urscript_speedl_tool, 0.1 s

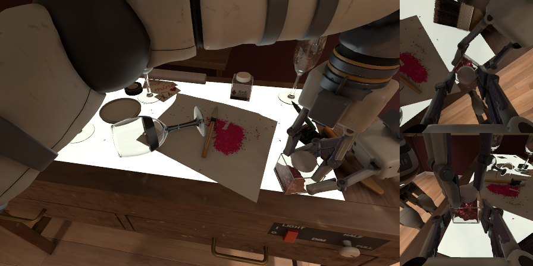R 199 306 217, -91 41 -8, -9 0 100, 56. L 179 259 214, 0 100 0, 66 0 -75, 46. Camera 335, 0 69 72, 100 0 0

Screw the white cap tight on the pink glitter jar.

speedl(in_tool([0.000, 0.000, 0.000, 0.00, 0.00, 0.00]), a=5) # right
rq_move(89) # right
speedl(in_tool([0.000, 0.000, 0.000, 0.00, 0.00, 0.00]), a=5) # left
rq_move(141) # left
